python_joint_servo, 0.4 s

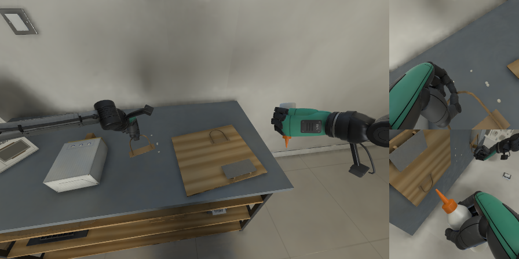R joints 105 94 -104 126 92 -21 -92, 523 -283 224, 90 -9 -43, 1 98 -20, 4, tips 16 33 123, 21 54 124, 4 49 123, -12 51 121, -27 63 109. L joints 98 56 -105 104 48 -60 82, 579 230 97, 3 -8 -100, -96 -29 0, 0, tips 18 -39 106, 19 -54 108, 7 -45 64, -10 -42 58, -22 -41 52. Torso joints 221. Base. Head 0 34. Camera 154 -1 527, 74 0 -68, 0 -100 0
right.servo_j([1.824, 1.637, -1.817, 2.198, 1.604, -0.370, -1.600])
right.gripper.move(0.004)
right.move_thumb(0.016, 0.033, 0.123)
right.move_index(0.021, 0.054, 0.124)
right.move_middle(0.004, 0.049, 0.123)
right.move_ring(-0.012, 0.051, 0.121)
right.move_little(-0.027, 0.063, 0.109)
left.servo_j([1.704, 0.982, -1.829, 1.824, 0.837, -1.045, 1.440])
left.gripper.move(0.000)
left.move_thumb(0.018, -0.039, 0.106)
left.move_index(0.019, -0.054, 0.108)
left.move_middle(0.007, -0.045, 0.064)
left.move_ring(-0.010, -0.042, 0.058)
left.move_little(-0.022, -0.041, 0.052)
torso.move(0.221)
base.move(0.000, 0.000, 0.000)
head.move(-0.002, 0.593)

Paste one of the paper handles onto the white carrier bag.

right.servo_j([1.824, 1.637, -1.817, 2.196, 1.610, -0.371, -1.605])
right.gripper.move(0.000)
right.move_thumb(0.017, 0.046, 0.119)
right.move_index(0.021, 0.048, 0.122)
right.move_middle(0.004, 0.050, 0.123)
right.move_ring(-0.013, 0.050, 0.121)
right.move_little(-0.027, 0.061, 0.108)
left.servo_j([1.704, 0.980, -1.829, 1.822, 0.837, -1.046, 1.440])
left.gripper.move(0.001)
left.move_thumb(0.018, -0.042, 0.105)
left.move_index(0.020, -0.050, 0.106)
left.move_ring(-0.010, -0.041, 0.058)
base.move(-0.007, 0.109, -0.053)
